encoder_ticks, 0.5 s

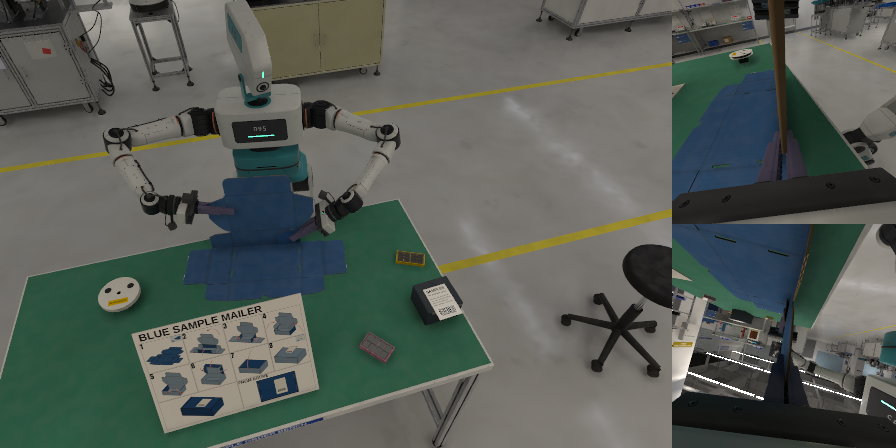R joints 109 59 -122 96 6 53 72, 476 -103 174, 3 98 -20, -99 1 -10, 3. L joints 95 52 -111 92 -28 47 -83, 494 99 38, 2 -83 -56, -100 -2 -1, 7. Torso joints 256. Base. Camera 1542 168 1182, -69 6 -72, 10 100 -1
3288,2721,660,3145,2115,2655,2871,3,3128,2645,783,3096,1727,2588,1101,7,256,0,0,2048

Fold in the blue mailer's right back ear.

3267,2714,658,3133,2119,2665,2861,0,3160,2662,772,3047,1692,2676,1112,64,255,0,0,2048
